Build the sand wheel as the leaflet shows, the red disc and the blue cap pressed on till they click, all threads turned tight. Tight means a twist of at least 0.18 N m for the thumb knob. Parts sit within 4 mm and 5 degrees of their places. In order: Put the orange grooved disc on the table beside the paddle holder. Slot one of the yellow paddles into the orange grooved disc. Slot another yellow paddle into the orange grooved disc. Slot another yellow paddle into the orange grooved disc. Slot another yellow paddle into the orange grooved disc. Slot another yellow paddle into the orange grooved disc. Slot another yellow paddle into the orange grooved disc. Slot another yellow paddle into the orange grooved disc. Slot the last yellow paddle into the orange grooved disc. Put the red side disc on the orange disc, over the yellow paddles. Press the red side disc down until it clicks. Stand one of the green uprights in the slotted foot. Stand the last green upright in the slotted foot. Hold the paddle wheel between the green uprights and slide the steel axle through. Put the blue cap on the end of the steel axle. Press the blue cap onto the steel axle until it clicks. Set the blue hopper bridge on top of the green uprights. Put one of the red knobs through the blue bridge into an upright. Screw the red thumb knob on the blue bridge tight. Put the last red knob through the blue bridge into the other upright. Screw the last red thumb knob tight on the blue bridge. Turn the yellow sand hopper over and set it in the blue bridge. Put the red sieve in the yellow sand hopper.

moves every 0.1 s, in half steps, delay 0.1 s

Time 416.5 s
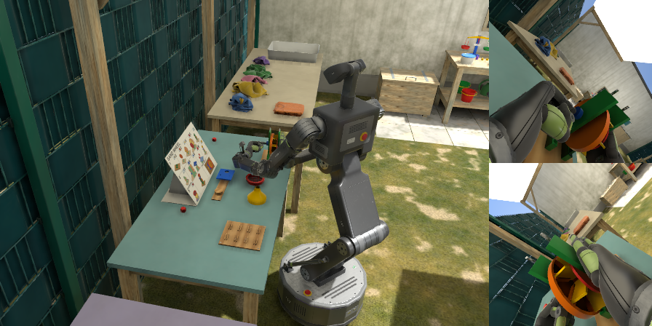C531 R548782795421496561561502579030t556604575i527644596m504653602r482645597l460622586e640769765 L540786792595497531531506405000t521456580i517449625m506456575r490460567l478462560e540769694

Li502511496
hold
Li502512495
hold
hold
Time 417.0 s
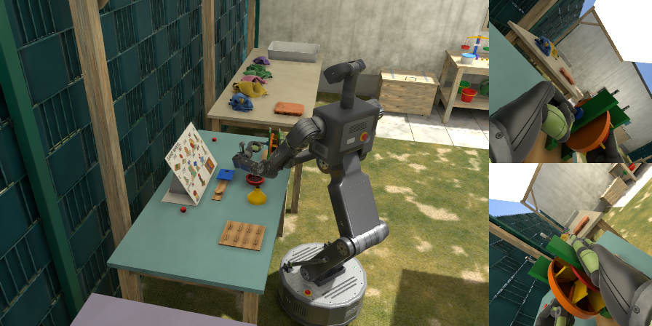C531 R548782795421496561561502579030t556604575i527644596m504653602r482645597l460622586e640769765 L540786792595497531531506405000t521456580i517451625m506456575r490460567l478462560e540769694

Li502511495
Li502510496
hold
hold
hold
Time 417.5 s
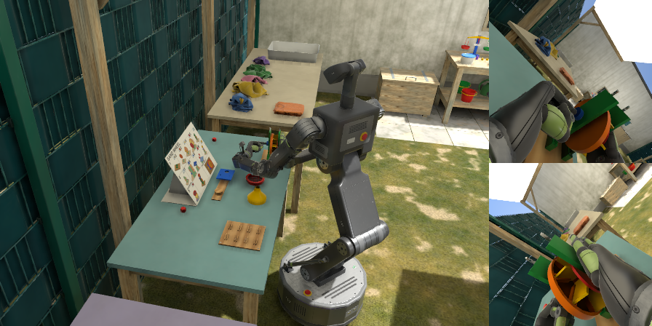C531 R548782795421496561561502579030t556604575i527644596m504653602r482645597l460622586e640769765 L540786792595497531531506405000t521456580i517451625m506456575r490460567l478462560e540769694

Li502512495
hold
Li501513495
hold
hold
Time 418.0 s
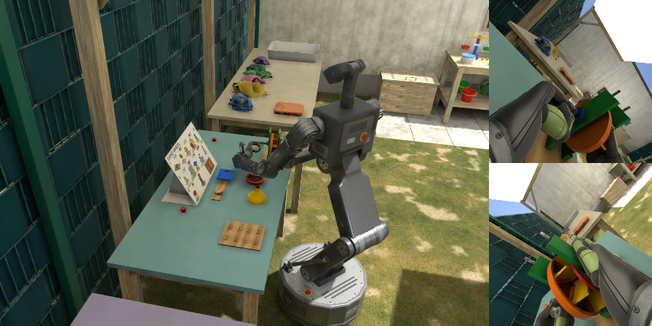C531 R549782795421496561561502579030t556604575i527644596m504653602r482645597l460622586e640769765 L540786792595496531531506405000t521456580i519453624m506456575r490460567l478462560e540769694

Li502510496
Li502509496
hold
hold
hold
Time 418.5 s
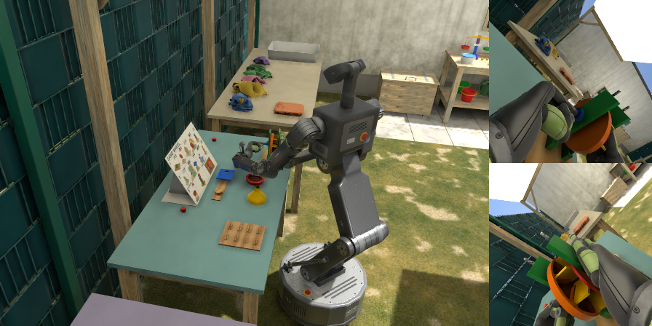C531 R549782795421496561561502579030t556604575i527644596m504653602r482645597l460622586e640769765 L540786791595496531531506405000t521456580i519456623m506456575r490460567l478462560e540769694

Li500506497
hold
Li500506497
Li500507497
Li501508496
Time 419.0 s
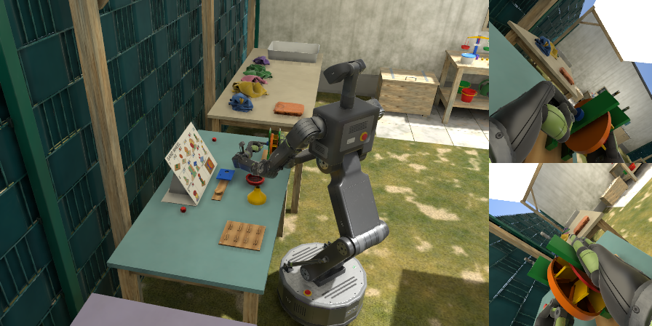C531 R549782795421496561561502579030t556604575i527644596m504653602r482645597l460622586e640769765 L540786791595496531531506405000t521456580i518454624m506456575r490460567l478462560e540769694

hold
Li501508497
Li501508497
hold
Li501508497
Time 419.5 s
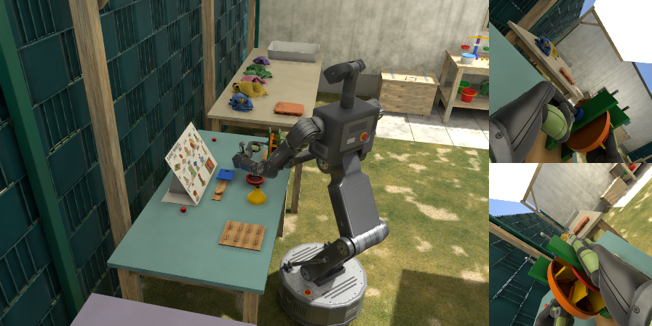C531 R548782795421496561561502579030t556604575i527644596m504653602r482645597l460622586e640769765 L540786791595496531531506405000t521456580i517452625m506456575r490460567l478462560e540769694

hold
hold
hold
hold
hold
hold
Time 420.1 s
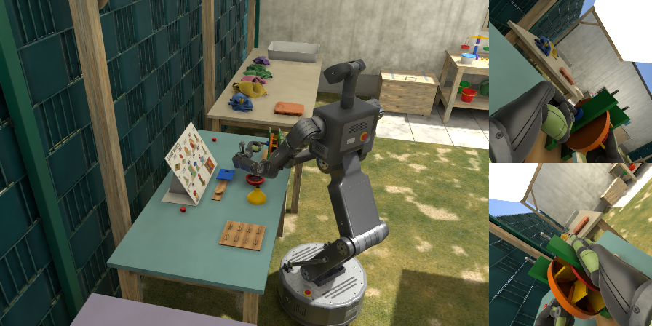C531 R548782795421496561561502579030t556604575i527644596m504653602r482645597l460622586e640769765 L540786791595496531531506405000t521456580i517452624m506456575r490460567l478462560e540769694

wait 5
Li500507497
hold
Li500506498
hold
hold
Li500505498
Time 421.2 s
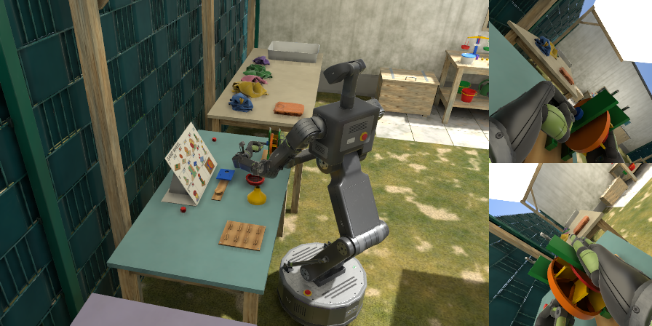C531 R548782795421496561561502579030t556604575i527644596m504653602r482645597l460622586e640769765 L540786791595496531531506405000t521456580i517453624m506456575r490460567l478462560e540769694

hold
Li500505498
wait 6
Li500504498
hold
Li499503498
hold
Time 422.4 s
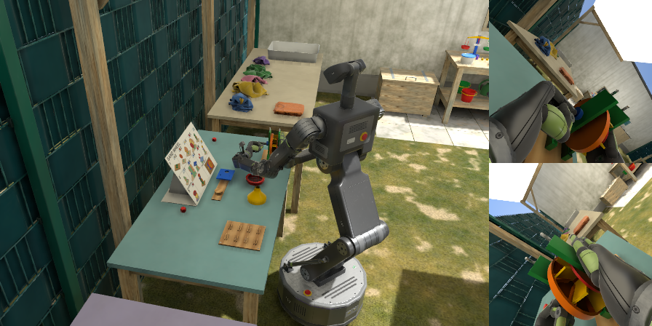C531 R548782795421496561561502579030t556604575i527644596m504653602r482645597l460622586e640769765 L540786791595496531531506405000t521456580i517453624m506456575r490460567l478462560e540769694

Li499502499
hold
Li499501499
Li499500499
hold
Li498499499
Li498499500
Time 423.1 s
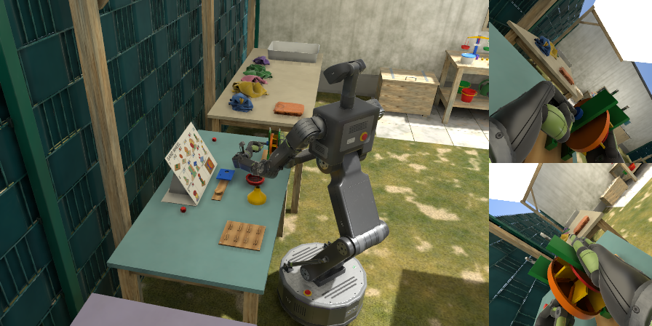C531 R548782795421496561561502579030t556604575i527644596m504653602r482645597l460622586e640769765 L540786791595496531531506405000t521456580i517452624m506456575r490460567l478462560e540769694

Li498498500
hold
Li498499500
Li498498500
hold
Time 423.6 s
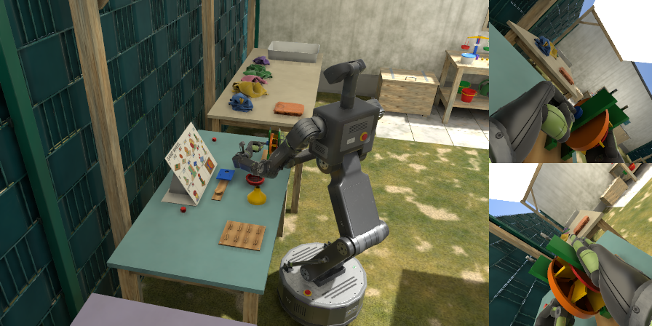C531 R548782795421496561561502579030t556604575i527644596m504653602r482645597l460622586e640769765 L540786791595496530531506405000t521456580i517450625m506456575r490460567l478462560e540769694

hold
hold
hold
hold
Li498498500
hold
hold
hold
hold
hold
hold
hold
hold
hold
hold
hold
hold
hold
Li498498500
Li498498500
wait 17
Li498499499
hold
hold
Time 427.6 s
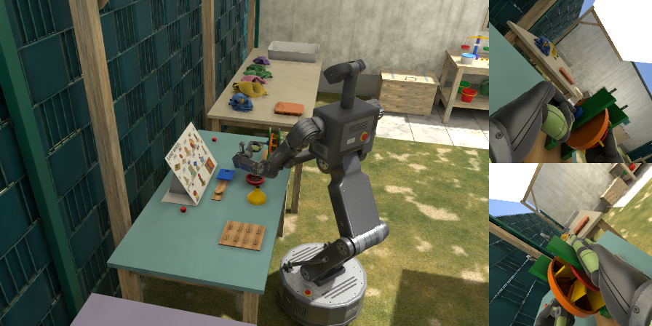C531 R548782795421496561561502579030t556604575i527644596m504653602r482645597l460622586e640769765 L540786791595496530531506405000t521456580i517449625m506456575r490460567l478462560e540769694

hold
hold
hold
hold
hold
hold
hold
hold
hold
hold
hold
Li499500499
hold
hold
hold
hold
hold
hold
hold
hold
hold
hold
hold
hold
hold
hold
hold
hold
hold
Li499499499
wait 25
R488492501 L525502500
R486490502 L529502499
R484490500 L532504498
R482488501 L536504496
R482488501m500500501 L539506498
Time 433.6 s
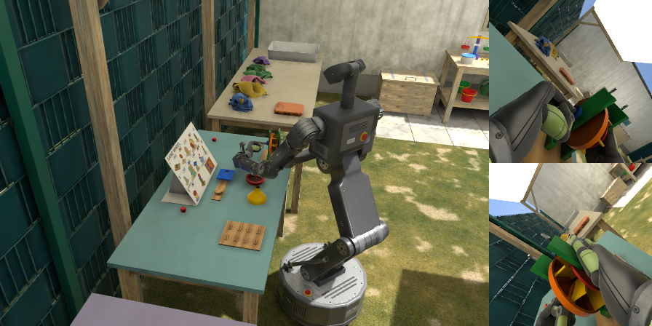C531 R548782795421496561561502579030t556604575i527644596m504653602r482645597l460622586e639769765 L540786791595496531531506405000t521456580i517449625m506456575r490460567l478462560e541769693

R480488501 L541506499i499501499
L543506499i499502499
Rm500501499 L541506499
R483490505 L535504501i500503498
R487494506m501500500 L530502502i500504498
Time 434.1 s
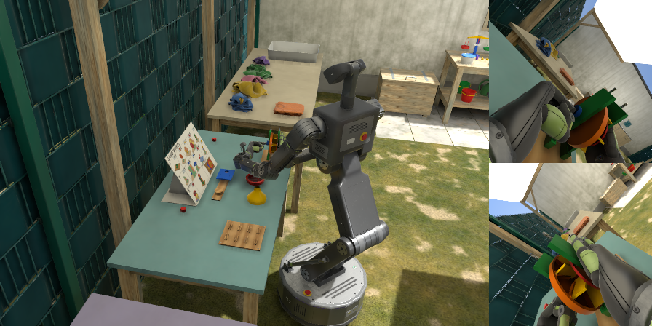C531 R548781795421497561561502579030t556604575i527644596m504654602r482645597l460622586e639769764 L541786791595496532532506406000t521456580i516447626m506456575r490460567l478462560e541770692

R491496505 L523502502i500504498
R495496503m500499501 L519500503i500504498
L519500501
L518500499
Rm500500499 Li499500499
